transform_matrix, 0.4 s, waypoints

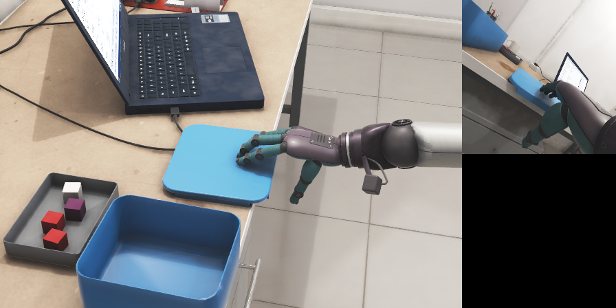R 520 -474 -11, 58 -1 -81, 81 0 58, 96, tips 15 -12 123, 21 108 123, 4 110 124, -13 107 121, -28 104 102. Camera 411 452 723, 15 -79 -59, -98 -21 2
matrix: 0.003 0.812 0.584 0.520 1.000 0.001 -0.006 -0.474 -0.006 0.584 -0.812 -0.011; gripper: 0.096; thumb: 0.015 -0.012 0.123; index: 0.021 0.108 0.123; middle: 0.004 0.110 0.124; ring: -0.013 0.107 0.121; little: -0.028 0.104 0.102

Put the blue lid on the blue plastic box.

matrix: 0.003 0.818 0.575 0.498 1.000 0.000 -0.005 -0.491 -0.004 0.575 -0.818 -0.004; gripper: 0.089; index: 0.021 0.102 0.125; middle: 0.004 0.102 0.126; ring: -0.013 0.107 0.122
